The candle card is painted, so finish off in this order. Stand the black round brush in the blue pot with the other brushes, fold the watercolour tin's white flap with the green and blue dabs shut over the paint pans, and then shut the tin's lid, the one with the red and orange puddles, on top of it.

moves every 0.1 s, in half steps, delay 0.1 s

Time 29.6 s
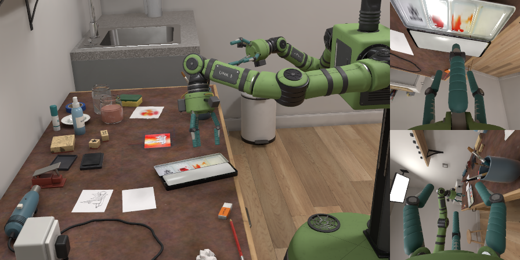C523 R535614682423504436460575552078e633646746 L501643562505592461561528574066e563603562

R489536367523476494488 L491530537520504500500
R489538363525474492500 L493532540520504500500
R489540363525476494488 L493532538520504500500
R489542363525478494500 L493532540520504500500
R489544363522480496489 L493530538518504499500
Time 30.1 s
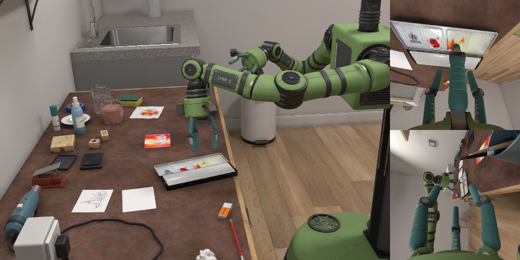C523 R533622656435518426455569557055e610650738 L500649570505596473563518575066e563606564

R489546363520482496500 L493526534516504501500
R489546365520484496490 L494520528514504501500
R489548365520486498500 L497514518510502501500
R489550367520488500491 L497510512508502501500
R489552367520488500500
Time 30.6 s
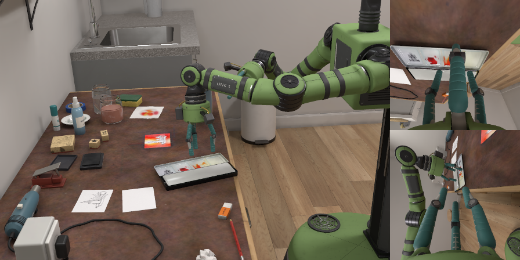C523 R530632627445531423449561561033e592655716 L499654576504599484565510575066e563608566

R489552367518490499492e450502396 L500502504502500500500
R489550367518492499500
R489550369516494501495
R488548373514498501500
R488544375512502501500
